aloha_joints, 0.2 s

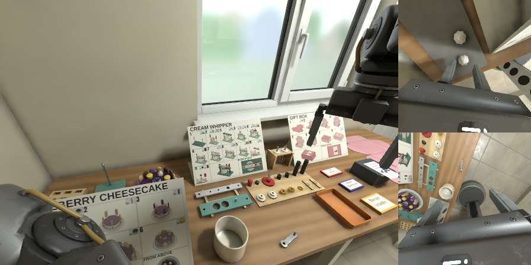R joints 151 -13 -144 73 -28 74 -170, 527 0 1168, 0 0 -100, 0 -100 0, 110. L joints 35 136 -141 135 4 -8 69, -106 511 797, 0 -1 -100, 24 -97 1, 40. Torso joints 633. Base. Camera 120 58 1357, 67 57 -47, 64 -77 0
[0.619, 2.373, -2.465, 2.352, 0.074, -0.147, 1.209, 0.36, 2.627, -0.229, -2.512, 1.270, -0.497, 1.295, -2.968, 1.00, 0.633, 0.000, 0.000, 0.000]

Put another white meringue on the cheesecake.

[0.646, 2.353, -2.481, 2.339, 0.074, -0.161, 1.213, 0.36, 2.627, -0.230, -2.512, 1.269, -0.496, 1.295, -2.968, 1.00, 0.633, 0.000, 0.000, 0.000]
